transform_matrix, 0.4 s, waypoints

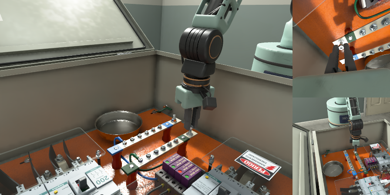R 636 -60 708, -1 0 -100, 96 -29 -1, 12. Camera 1042 218 1005, -61 -69 -39, -76 65 2
matrix: 0.294 0.956 -0.007 0.636 0.956 -0.294 -0.003 -0.060 -0.005 -0.006 -1.000 0.708; gripper: 0.012

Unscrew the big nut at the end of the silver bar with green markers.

matrix: -0.690 0.724 -0.003 0.636 0.724 0.690 0.000 -0.059 0.002 -0.003 -1.000 0.708; gripper: 0.008
